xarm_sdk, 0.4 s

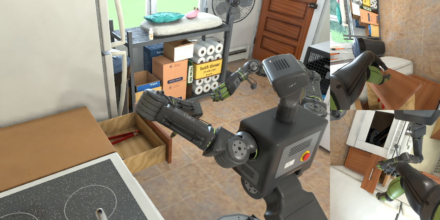R 457 -62 230, 63 59 -52, -73 68 -12, 70, tips 15 4 124, 21 89 125, 4 89 126, -13 90 122, -27 92 108. L 432 203 92, 22 53 -82, -74 64 21, 5, tips 15 -32 125, 16 -61 125, 7 -44 75, -10 -41 66, -21 -39 60. Camera -461 793 908, 72 -44 -54, -51 -86 1
right.set_servo_cartesian([457.1, -62.1, 229.6, -167.3, 58.1, -122.1])
right.set_gripper_position(619)
right.move_thumb(15.0, 4.1, 123.8)
right.move_index(20.9, 89.0, 125.3)
right.move_middle(4.3, 89.0, 125.6)
right.move_ring(-12.5, 89.7, 122.1)
right.move_little(-27.5, 91.8, 108.3)
left.set_servo_cartesian([431.6, 202.9, 92.1, 165.6, 32.5, -138.4])
left.set_gripper_position(43)
left.move_thumb(15.0, -32.3, 124.9)
left.move_index(15.6, -60.7, 125.3)
left.move_middle(6.7, -43.6, 74.6)
left.move_ring(-9.8, -40.7, 66.2)
left.move_little(-20.7, -39.3, 59.8)

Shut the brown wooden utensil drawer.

right.set_servo_cartesian([457.1, -61.5, 228.5, -167.3, 58.1, -122.1])
right.set_gripper_position(617)
right.move_thumb(15.0, 4.2, 123.8)
right.move_index(20.9, 89.2, 125.3)
right.move_middle(4.3, 89.0, 125.7)
right.move_ring(-12.5, 89.9, 122.1)
right.move_little(-27.3, 91.2, 108.0)
left.set_servo_cartesian([432.3, 203.7, 91.0, 165.6, 32.5, -138.4])
left.set_gripper_position(44)
left.move_thumb(14.3, -32.6, 124.4)
left.move_index(15.5, -60.9, 125.3)
left.move_middle(6.6, -43.5, 74.6)
left.move_ring(-9.9, -40.9, 66.2)
left.move_little(-20.8, -39.4, 59.1)
